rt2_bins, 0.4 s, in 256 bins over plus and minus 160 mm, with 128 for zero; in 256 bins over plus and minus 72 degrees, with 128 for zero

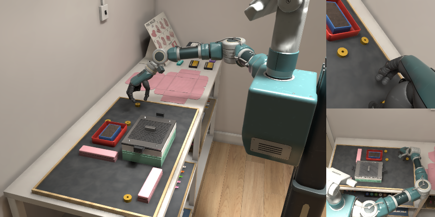R 647 -300 83, -2 1 -100, 82 57 -1, 40, tips 15 20 124, 24 74 125, 6 74 126, -9 40 66, -21 39 59. Base. Camera 20 855 743, 35 -81 -48, -91 -41 2

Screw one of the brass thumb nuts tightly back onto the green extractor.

0 152 94 106 128 127 110 149 128 128 128 128 128 128 128 128 128 128 128 128 128 128 128 128 128 128
